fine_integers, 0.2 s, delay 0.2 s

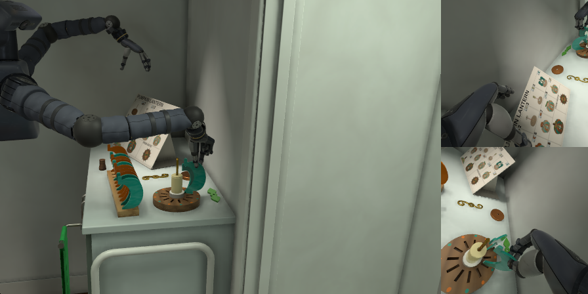R 604 -438 1109, 4 4 -100, 67 74 5, 2, tips 15 38 124, 24 55 125, 6 55 125, -10 42 56, -22 42 51. L 580 220 1362, 1 0 -100, -87 50 -1, 96, tips 15 12 123, 21 -106 124, 4 -106 125, -13 -107 122, -28 -104 102. Base. Camera -3 -1717 1592, 46 84 -28, 88 -46 5
60399,-43767,110939,11264,29089,769,152,1452,3840,12416,2382,5469,12533,585,5515,12499,-1026,4201,5602,-2176,4191,5057,57968,21951,136177,-15675,27157,-56,9600,1510,1199,12309,2107,-10568,12423,399,-10622,12529,-1252,-10689,12155,-2812,-10440,10220,0,0,0

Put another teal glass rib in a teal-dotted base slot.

60297,-43643,110714,11382,29052,764,0,1658,4960,12062,2211,4871,12270,553,4951,12237,-1049,4223,5592,-2099,4111,5094,57936,22010,136155,-15679,27160,-59,9600,1502,1197,12309,2112,-10565,12424,398,-10618,12530,-1257,-10691,12154,-2817,-10436,10223,-1,0,-2
